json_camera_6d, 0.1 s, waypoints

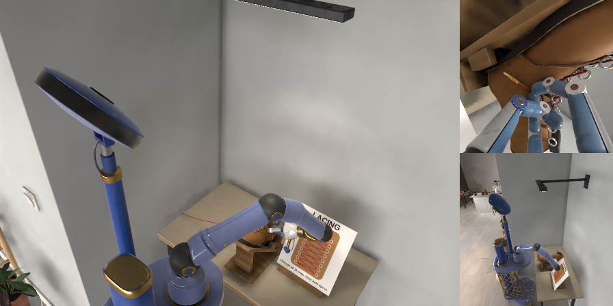R 176 322 1630, -74 5 67, -32 -90 -29, 13, tips 0 28 99, 11 -6 131, -2 -3 129. Base. Camera 2174, 2 -82 -57
{"arm": {"position": [0.176, 0.322, 1.630], "rotation": [-0.593, 0.426, -0.683, -0.317, -0.904, -0.288], "gripper": 0.013, "thumb": [0.000, 0.028, 0.099], "index": [0.011, -0.006, 0.131], "middle": [-0.002, -0.003, 0.129]}, "base": [0.000, 0.000, 0.000]}

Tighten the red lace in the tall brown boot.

{"arm": {"position": [0.176, 0.321, 1.629], "rotation": [-0.593, 0.424, -0.684, -0.310, -0.905, -0.292], "gripper": 0.013, "thumb": [0.000, 0.027, 0.098], "index": [0.009, -0.003, 0.132], "middle": [0.005, -0.003, 0.125]}, "base": [0.000, 0.000, 0.000]}
